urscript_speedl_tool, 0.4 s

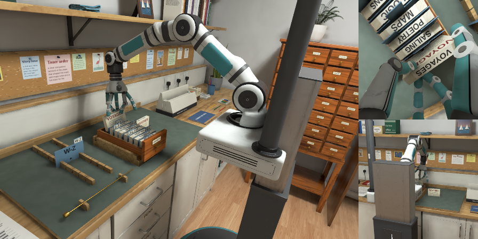R -263 429 1058, 12 97 -19, -83 21 52, 15, tips 0 -17 146, 89 -29 145, 8 12 145, -8 12 145, -89 -29 145. Base. Camera 1410, 4 39 92, 99 -10 0

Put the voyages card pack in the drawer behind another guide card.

speedl(in_tool([0.006, 0.008, 0.036, 0.02, 0.04, -0.01]), a=5)
rq_move(236)
set_thumb([0.000, 0.002, -0.004])
set_index([0.000, 0.000, 0.000])
set_middle([0.003, 0.000, 0.000])
set_ring([-0.003, 0.000, 0.002])
set_little([0.000, 0.000, 0.000])
set_base([0.000, 0.000, 0.000])
